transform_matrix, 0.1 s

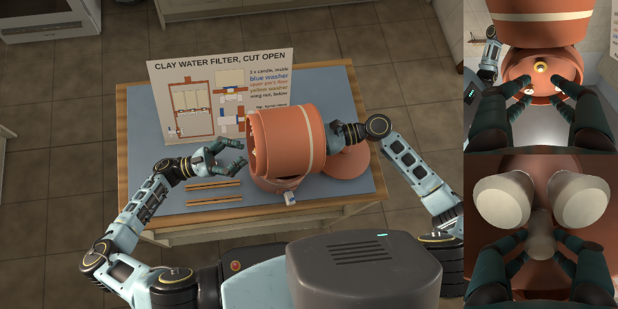R 415 -77 1030, -3 97 -24, 99 0 -10, 35, tips 18 -25 130, 19 26 131, -19 24 130, -19 -23 130. L 413 80 1045, 4 -94 33, 100 5 3, 28, tips 19 22 131, 19 -22 131, -19 -22 131, -19 22 131. Base. Camera 110 136 1941, 32 -4 -95, -13 -99 0
right matrix: 0.097 0.995 -0.028 0.415 0.244 0.003 0.970 -0.077 0.965 -0.101 -0.242 1.030; gripper: 0.035; thumb: 0.018 -0.025 0.130; index: 0.019 0.026 0.131; middle: -0.019 0.024 0.130; ring: -0.019 -0.023 0.130
left matrix: 0.043 0.998 0.036 0.413 -0.331 0.048 -0.942 0.080 -0.943 0.028 0.333 1.045; gripper: 0.028; thumb: 0.019 0.022 0.131; index: 0.019 -0.022 0.131; middle: -0.019 -0.022 0.131; ring: -0.019 0.022 0.131
base: 0.000 0.000 0.000

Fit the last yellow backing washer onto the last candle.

right matrix: 0.097 0.995 -0.027 0.415 0.243 0.003 0.970 -0.076 0.965 -0.100 -0.242 1.031; gripper: 0.020; thumb: 0.017 -0.003 0.122; index: 0.022 -0.010 0.113; middle: -0.016 -0.010 0.114; ring: -0.016 0.011 0.113
left matrix: -0.004 0.945 0.327 0.418 -0.258 0.315 -0.913 0.103 -0.966 -0.089 0.243 1.025; gripper: 0.029; index: 0.019 -0.022 0.132
